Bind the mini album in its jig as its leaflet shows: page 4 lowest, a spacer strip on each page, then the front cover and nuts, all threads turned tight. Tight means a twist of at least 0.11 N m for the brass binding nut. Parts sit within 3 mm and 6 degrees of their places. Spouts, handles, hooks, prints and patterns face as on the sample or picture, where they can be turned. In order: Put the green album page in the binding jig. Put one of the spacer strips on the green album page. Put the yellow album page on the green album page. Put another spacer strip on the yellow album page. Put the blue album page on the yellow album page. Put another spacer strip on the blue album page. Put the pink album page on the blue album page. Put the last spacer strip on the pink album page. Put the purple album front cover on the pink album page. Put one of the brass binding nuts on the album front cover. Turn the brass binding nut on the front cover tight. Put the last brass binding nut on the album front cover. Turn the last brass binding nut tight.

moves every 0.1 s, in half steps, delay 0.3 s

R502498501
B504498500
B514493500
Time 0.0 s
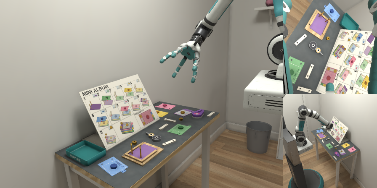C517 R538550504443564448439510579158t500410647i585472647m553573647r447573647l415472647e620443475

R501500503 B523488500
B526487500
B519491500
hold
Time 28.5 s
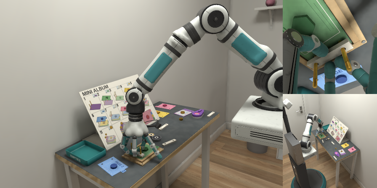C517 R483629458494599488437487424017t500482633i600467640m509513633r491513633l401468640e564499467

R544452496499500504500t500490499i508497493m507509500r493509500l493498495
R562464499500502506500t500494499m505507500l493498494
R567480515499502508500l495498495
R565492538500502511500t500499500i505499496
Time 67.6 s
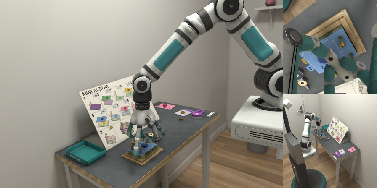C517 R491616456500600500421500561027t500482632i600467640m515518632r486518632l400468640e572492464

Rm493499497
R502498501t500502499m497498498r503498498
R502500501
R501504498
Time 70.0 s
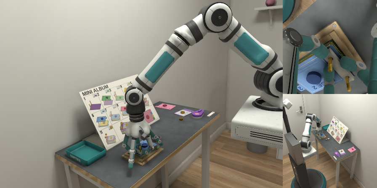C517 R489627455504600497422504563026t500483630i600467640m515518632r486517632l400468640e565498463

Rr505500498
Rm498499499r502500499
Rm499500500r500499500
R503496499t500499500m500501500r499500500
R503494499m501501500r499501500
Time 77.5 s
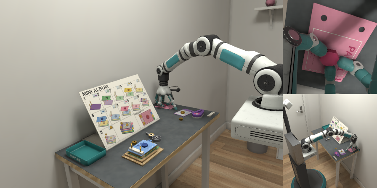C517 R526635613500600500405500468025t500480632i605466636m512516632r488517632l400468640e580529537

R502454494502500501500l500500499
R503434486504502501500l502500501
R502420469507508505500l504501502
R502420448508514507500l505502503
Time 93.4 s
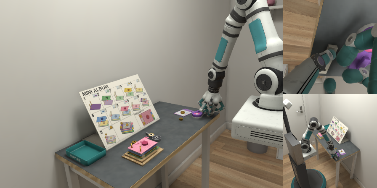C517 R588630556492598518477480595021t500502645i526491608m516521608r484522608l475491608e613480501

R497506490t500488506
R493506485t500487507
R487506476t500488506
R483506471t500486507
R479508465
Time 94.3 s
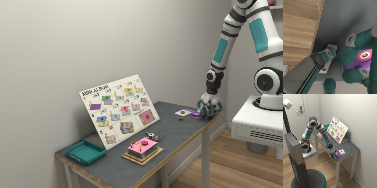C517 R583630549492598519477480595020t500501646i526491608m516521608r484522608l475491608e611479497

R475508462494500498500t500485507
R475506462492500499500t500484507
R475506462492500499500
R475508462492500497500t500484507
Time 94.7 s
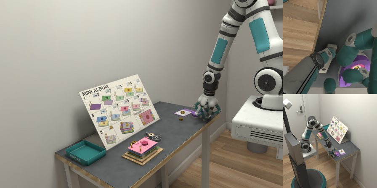C517 R577630542494598517477482596020t500501646i526491608m516521608r484522608l475491608e609478494

R475508462492500497500t500485507
R477508462492500497500
R477508462492500499500
R478508460
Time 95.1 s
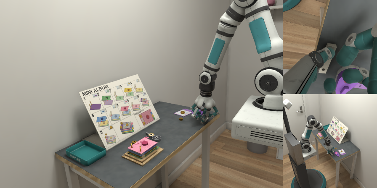C517 R572630534495599513477487596019t500500646i526491608m516521608r484522608l475491608e607478491

R480508465496500499500
R484510473496500499500t500489505
R488504485t500502499
Rt500503498
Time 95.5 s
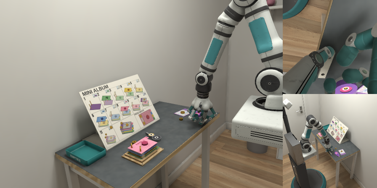C517 R567631526497600509477490597025t500491651i526491608m516521608r484522608l475491608e604478489

R501502498t500504498
hold
Rt500502499
R502492501500498500500t500504498
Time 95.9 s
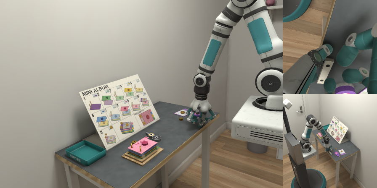C517 R566631524497600508477491597023t500495649i526491608m516521608r484522608l475491608e603478489

R502482501500496500500
R502476501496486499500
R502476501495472496500
R500476500493460495500
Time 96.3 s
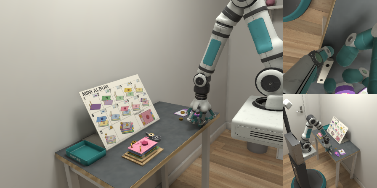C517 R566629525497600508475491597020t500499647i526491608m516521608r484522608l475491608e605478488

R500476500491454495500
R501480503491458495500
R501492503495470496500
R502500501496482499500
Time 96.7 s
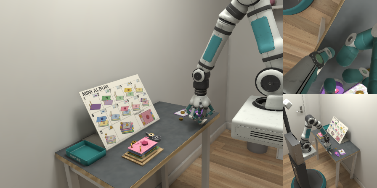C517 R565624524498600502450497587020t500499647i526491608m516521608r484522608l475491608e608476486

hold
hold
hold
Rt500496502i502500505m501501504r499501504l498500505
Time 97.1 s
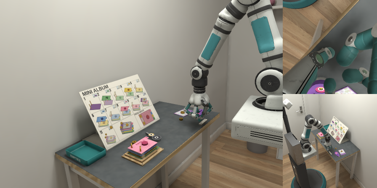C517 R566624524500600499438501578020t500499647i526491608m516521608r484522608l475491608e608476486

Rt500474508i516495524m506508521r494508521l484495525
Rt500442509i549484535m520528537r480527537l453485536
Rt500429501i573476521m529541533r471540533l424475519
Rt500442494i569478498m530542516r470542516l436479502
Rt500464490i542486486l461488488
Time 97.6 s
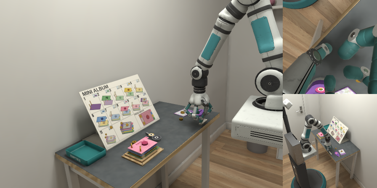C517 R566624524500600499438501578052t500473655i542486633m522530631r478530631l459486634e608476486

Rm510513498r490513498l485495490
Ri506498495l490497492
hold
Rt500499500
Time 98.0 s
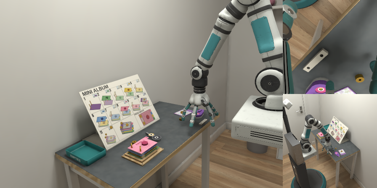C517 R566624524500600499438501578158t500413648i611464631m551571647r449571647l394465635e608476486

R502496501t500508500m497497500r502497500
R502492501t500512500m495494500r504494500
R502490501t500511500m494492500r506492500
R502490501t500508500m494491500r506492500
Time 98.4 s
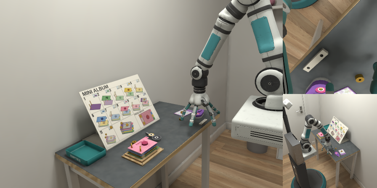C517 R566623524500600499438501578158t500412647i613463629m552572647r447572647l387463629e608476486

R502490501t500506500m494491500r506492500
R502488501t500505500m494491500r506492500
R502488501t500504500m494491500r507491500
R502490501t500505500m493491500r507491500
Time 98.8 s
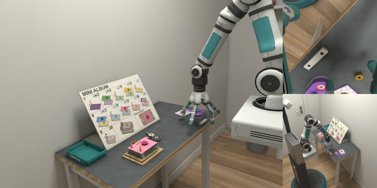C517 R566621525500600499438501578135t500426647i613463629m545561647r455562647l387463629e609476485

R503490503t500506500m493491500r507491500
R504492506500498500500t500507500m493491500r506491500
R506492508t500508500m493491500r507491500
R506492508500498500500t500508500m493491500r507491500
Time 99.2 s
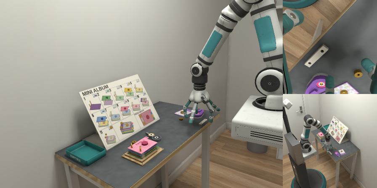C517 R566619525500600499438501578113t500432647i613463629m537551647r463551647l387463629e611475484

R506492508500496500500t500508500m493490500r507491500
R506494508t500508500m493490496r507491497
R506492508502498501500t500509500m493490492r507490493
R506492508502498501500t500510499m494491488r507490489
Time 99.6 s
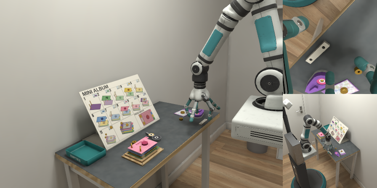C517 R567618526500600499436501577089t500442647i613463629m529540647r471540647l387463629e612475483

R506494508500496500500t500510498m494492490r506491489
R505500510500496500500t500511494m494492493r506492492
R507502511500496500500t500511491m494491497r506492496
R507502511500496500500t500511488m496495499r505493499
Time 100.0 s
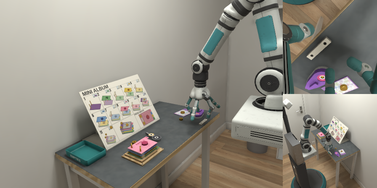C517 R567617528500600500434500575060t500454646i613463629m520527635r480528636l387463629e613475483

R507502509500496500500t500510492m497496500
R507502509500496500500t500510495
R507502511500494500500t500508499
R507502511t500500501r501499499
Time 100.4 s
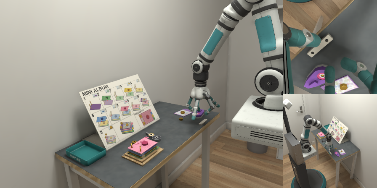C517 R568617530500600500432500573038t500468634i613463629m514520633r486520633l387463629e612475484

R506506508500496500500t500495501i499500501m498498499r502498499l502501501
R505512504500494500500t500503499i500500499m500499500r500500499l501500500
R503516503500494500500t500505499m501500500r499501500l499500499
R503518503501494498500m501501500
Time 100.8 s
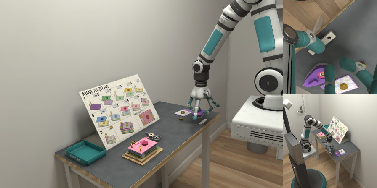C517 R570618533500600500430500571033t500472634i613463629m513518633r487518632l388464630e611476486

R504518501502494501500i504499497
R502516501502494501500i504499496
R504516501500494500500i503499497
R501518503500494500500
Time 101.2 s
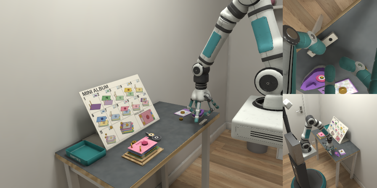C517 R570622533500600500426500568030t500477633i610464632m514519632r486519632l387463628e609477489

R501516503500496500500
R502512501500498500500
R502508501500498500500
R503506499
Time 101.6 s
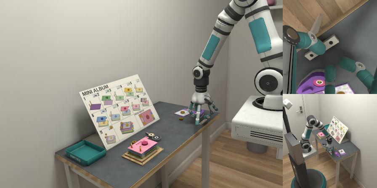C517 R570626533501600500424500565031t500477633i613463629m514519632r486519632l387463629e606478492

R503508499
R503510499500498500500
R502508501
R502508501
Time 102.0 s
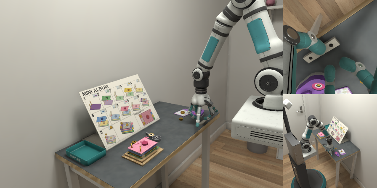C517 R570628533501600500423501564031t500477633i613463629m514519632r486519632l387463629e605479493

R502506501
hold
hold
hold
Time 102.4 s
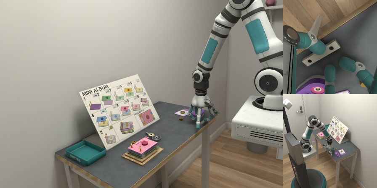C517 R570630533501600500423501563031t500477633i613463629m514519632r486519632l387463629e604480495

R503510499499498502500
R503520499
R502524501
R500522500
hold
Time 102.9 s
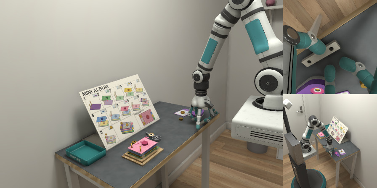C517 R570632533500600500422500562031t500477633i613463629m514519632r486519632l387463629e602481497

R502502501
hold
hold
Rt500502500m499499500r501499500
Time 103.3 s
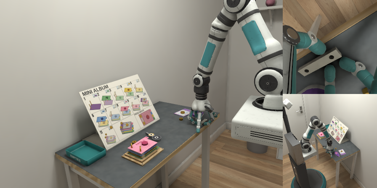C517 R570636533500600500422500562031t500477633i613463629m514519632r486519632l387463629e600482499

Rt500505500m497496500r503496500
Rt500505500
Rt500505500m497496500r503496500
Rt500505500m497496500r503496500
Rt500505500m497496500r503496500
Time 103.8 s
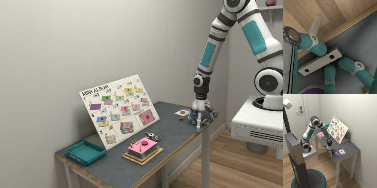C517 R570636534500600500422500563023t500481633i613463629m512516633r488516632l387463629e600482499

Rt500501500m497496500r503496500
Rt500502499i499500501m499499499r500499499l501500501
Rt500504497i496501504m499497497r501498497l504501504
Rt500506495i494502505m498497496r502497496l506502505
Rt500505496i494502505l506502505
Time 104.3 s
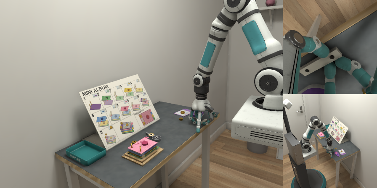C517 R570635534500600500422500563016t500484634i613463629m509513634r491513634l387463629e601482499

Rt500505497i494502505m498495497r502495497l506502505
Ri494502505l506502505
Ri494502505l506502505
Ri494502504l506502504
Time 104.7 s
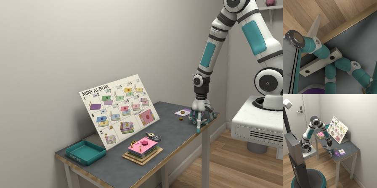C517 R570636534500600500422500563015t500485632i606465635m508514632r491514632l393465634e600482499

Ri495502503l506502504
R501486498
R499468497i495502503m499495497r501495497l505502503
R494442492501496503500i494502503
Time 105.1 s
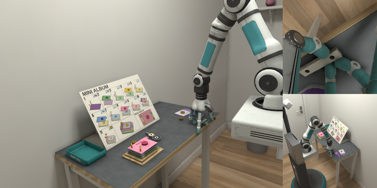C517 R570636534500600500422500563015t500485632i599468640m508513633r491513632l401468640e601482499

R485426482501490503500
R466426465503482503500i496501502l503501501
R447440447504472506500i496501502l503501501
R429462432507458511500l503501501
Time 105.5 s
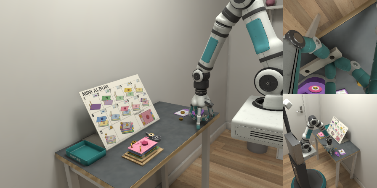C517 R568625532499600501420499560015t500485632i593470643m508513633r491513632l405470643e607477490

R417484422508450513500m500494497l503501502
R415496417512446519500
R415500417513446524500
R420500421512448526500
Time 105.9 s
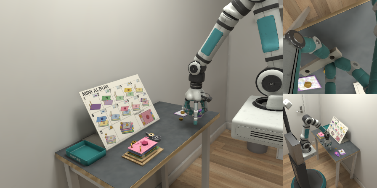C517 R553616518492600505407491535015t500485632i590471645m509513633r491513632l409471644e612474479

R426500427512452526500
R430500433510454519500
R430500435507456511500r500494497l500499499
R422498428504452501500
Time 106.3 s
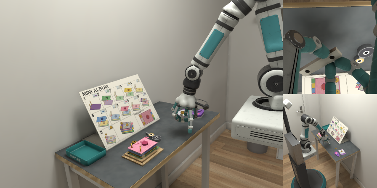C517 R535616501472596508404473496015t500485633i589471645m509513633r492513632l410471645e610474475

R415498421503448492500
R411498417503446484500
R409500417504446478500
R408498419502448475500
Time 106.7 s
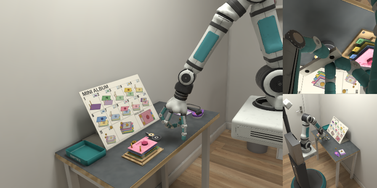C517 R519616485470595502412473461015t500485633i589471645m509513633r491513632l411471645e601477473

R410498419502454475500
R420500427501466479500
R434500436501480485500
R453502454500490494500
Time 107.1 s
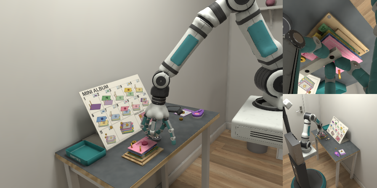C517 R499616466488599496429489430015t500485633i589471645m509513633r491513632l410470645e582485469

R470502470
R485500488
R497498497
hold
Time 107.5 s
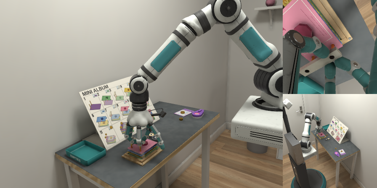C517 R488617455496600496436495423015t500485633i589471645m509513633r491513632l410470645e572492464

hold
Rr499495497l501501501
hold
R504498501
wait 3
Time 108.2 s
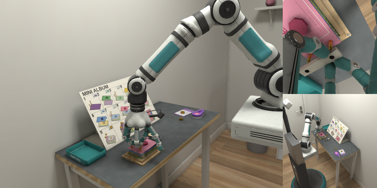C517 R487617455495600496436494423015t500485633i589471645m509513633r491513632l411471645e571492464

R502500501
R501504503
R502506501t500505497m501494496
R502506501
R504508501
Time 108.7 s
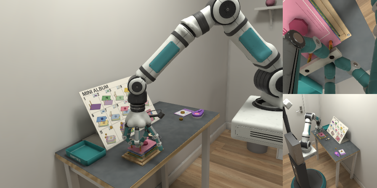C517 R487617455495600496436494423015t500485633i589471645m509513633r490513632l411471645e571492464

R504510501
hold
hold
hold
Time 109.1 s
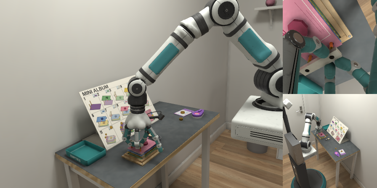C517 R487619455495600496436494423015t500485633i589471645m509513632r491513632l411471645e570493464

R502508501
R502516501
R502520501
R503516499
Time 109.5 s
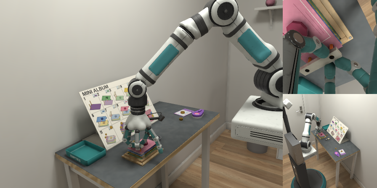C517 R487620455495600496436494423015t500485633i589471645m509513632r491513632l411471645e570494464

R503508499
hold
R502498501
hold
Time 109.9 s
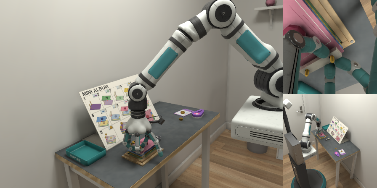C517 R487624455495600496436494423015t500485633i589471645m509513632r491513632l411471645e568495464

Rt500504497m500496498r500496498
R502496501t500501499m500498499r500499499
Rt500499500m500501500r500501500
R502494501m501501500r499501500
R504492501t500499500m501501500r499501500
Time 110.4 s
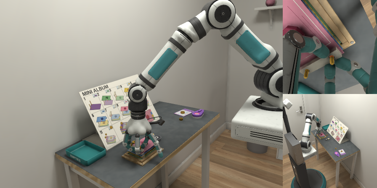C517 R487624455495600496436494423016t500484633i589471645m509513632r491513632l411471645e568495464

R504486501t500499500m501501500r499501500
R505480504t500497500m502503500r498503500
R511470512500502500500t500493500i510497495m504505500r496505500l490497495
R516464527499506502500t500491499i513496492m506508500r494508500l485495491
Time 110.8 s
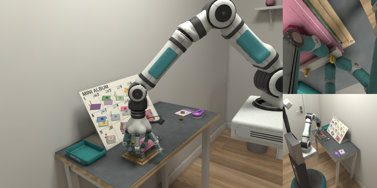C517 R487623455495600496436494423019t500483633i589471645m510514632r490514632l411471645e568495464

R529472551499518504500t500491499i516495489m506507500r495507500l485495491
R541488570497534508500t500494500i512496491l488496491
R550496581496556511500i510497493l490497492
R552498586493574513500i506498495l493498494
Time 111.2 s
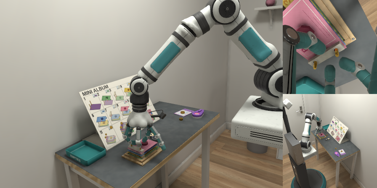C517 R490617461494600496431493428036t500474632i601467638m515521632r485521632l399467638e574490467

R548498581491584514500i504499496l495498495
R544498573490588516500
R543498570488590515500i502499498
R543498570486590514500
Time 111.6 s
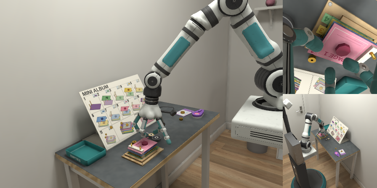C517 R500617479483598497406483471042t500471633i610464631m517523632r483523632l389464631e584484473

R543500570484590516500
R541500570482592515500
R541498570481590512500
R541498570479590512500
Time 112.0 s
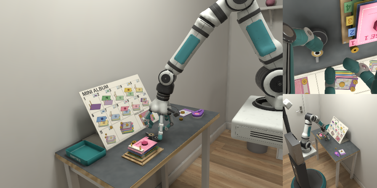C517 R508617494471596502412472538042t500471633i613463629m517523632r483523632l388463629e592480477

R543498570480590510500
R542500572478590507500
R540500572476590507500
R540498572478590509500
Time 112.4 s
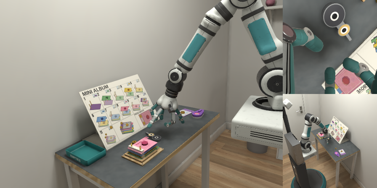C517 R517617510467594509459477588042t500471633i613463629m517523632r483523632l388463629e597479481

R542498572478590509500
R543498570478590507500
R540498572477590505500
R540498572476590502500
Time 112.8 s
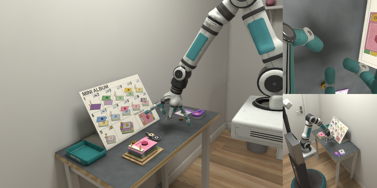C517 R525617525469594514525494597042t500471633i613463629m517523632r483523632l388463629e599478485

R538500571477590500500
R538500571477590498500
R538498571477592498500
R540498572478592496500
